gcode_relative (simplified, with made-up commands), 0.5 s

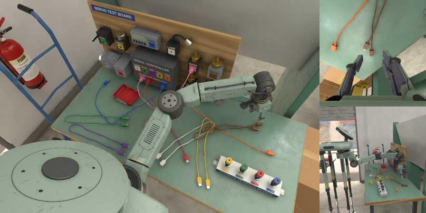R 816 -338 109, 13 -17 -98, 77 64 -1, 52. Base. Camera 144 -228 1008, 48 30 -83, 45 -89 -6

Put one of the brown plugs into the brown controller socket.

G91 G1 X12.8 Y-26.4 Z-38.7 A-0.1 B-0.1 C-1.2 S52.0
